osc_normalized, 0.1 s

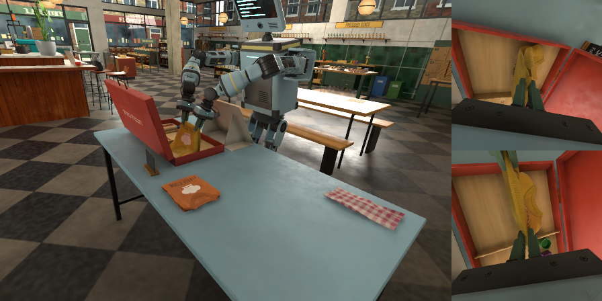R 602 -67 156, 32 22 -92, 94 1 33, 7. L 598 66 156, 31 -22 -92, 95 0 32, 8. Base. Camera 1274 1101 588, -59 -69 -41, -77 64 4

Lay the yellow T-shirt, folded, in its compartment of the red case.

[-0.038, 0.004, -0.038, 0.007, 0.023, 0.000, 0.87, -0.037, 0.000, -0.035, 0.001, 0.032, 0.000, 0.88, 0.000, 0.000, 0.000]
